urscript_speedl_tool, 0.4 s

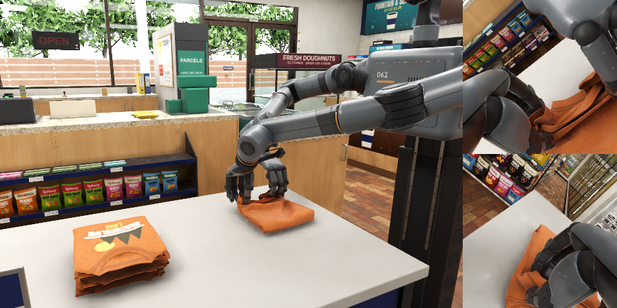R 149 379 1002, 8 98 -17, 44 -19 -88, 19, tips 16 28 124, 25 64 124, 6 64 124, -14 64 121. L 36 380 942, 3 100 -4, 43 -5 -90, 18, tips 16 -29 124, 25 -64 125, 6 -64 125, -14 -64 121. Base. Camera 1221, 0 24 97, 100 0 0

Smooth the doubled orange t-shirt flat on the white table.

speedl(in_tool([0.000, -0.019, -0.004, 0.17, 0.02, 0.00]), a=5) # right
rq_move(191) # right
set_thumb([-0.001, -0.007, -0.001]) # right
set_index([0.003, 0.011, 0.000]) # right
set_middle([0.000, 0.010, 0.000]) # right
set_ring([0.000, 0.010, 0.000]) # right
speedl(in_tool([0.000, -0.020, -0.002, 0.03, -0.01, 0.00]), a=5) # left
rq_move(192) # left
set_thumb([-0.001, 0.007, -0.001]) # left
set_index([0.000, -0.009, 0.001]) # left
set_middle([0.000, -0.008, 0.001]) # left
set_ring([0.000, -0.009, 0.000]) # left
set_base([0.000, 0.000, 0.000])
